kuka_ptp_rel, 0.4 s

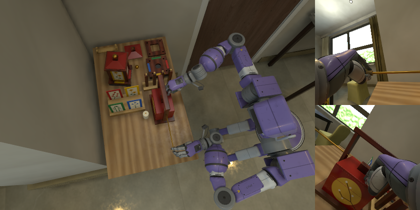R joints 132 97 -99 131 -129 40 -134, 500 -329 924, 38 5 -92, 92 12 38, 0, tips 21 44 80, 17 47 124, 6 44 75, -10 40 66. L joints 114 19 -106 124 -16 -116 126, 541 -6 930, 84 -15 -53, -54 -42 -73, 5, tips 12 -38 123, 23 -60 127, 4 -55 125, -12 -50 122. Torso joints 305. Base. Camera 689 103 1997, -10 -33 -94, -98 21 3

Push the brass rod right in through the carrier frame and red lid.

R: PTP_REL {A1 -0.08, A2 -0.01, A3 -0.11, A4 -0.01, A5 -0.19, A6 -0.10, A7 0.13}
R: SET_index({index_x 0.1, index_y 1.3, index_z 1.4})
L: PTP_REL {A1 -5.05, A2 -5.67, A3 4.59, A4 -5.32, A5 -3.60, A6 -0.31, A7 -4.96}
L: GRIP(0.0)
L: SET_thumb({thumb_x 0.6, thumb_y 0.4, thumb_z 0.9})
L: SET_index({index_x -0.1, index_y 1.1, index_z -0.9})
L: SET_middle({middle_x -0.3, middle_y 1.2, middle_z -0.8})
